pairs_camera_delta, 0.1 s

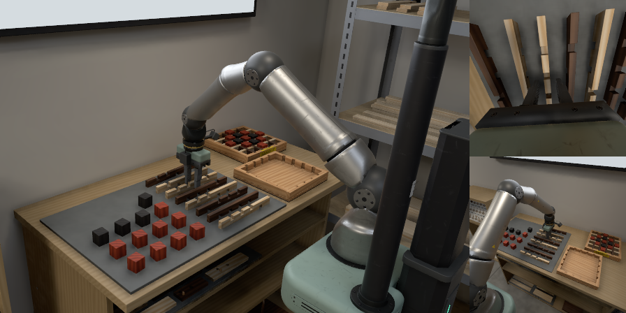R -138 83 1521, -6 91 40, 75 31 -59, 33. Camera 1530, 6 -91 -40

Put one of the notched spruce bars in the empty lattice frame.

position x=+0 y=+5 z=+2 rotation rx=+0.1 ry=+0.0 rz=+0.1
